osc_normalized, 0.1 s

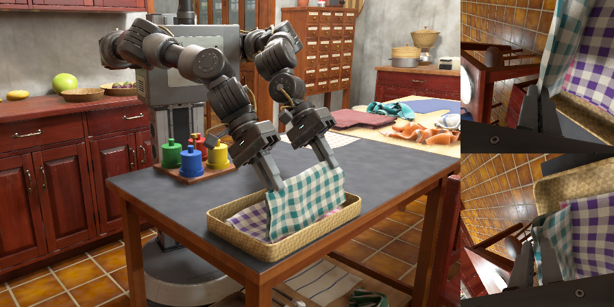R 842 -122 119, 63 17 -76, -73 -20 -65, 11. L 794 59 120, 63 17 -76, -73 -20 -65, 2. Base. Camera 1452 -523 418, -85 42 -30, 45 89 -1

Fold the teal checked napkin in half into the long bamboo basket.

[-0.035, -0.006, -0.017, -0.011, 0.011, -0.014, 0.86, -0.027, -0.007, -0.013, -0.012, 0.025, 0.000, 0.92, 0.000, 0.000, 0.000]
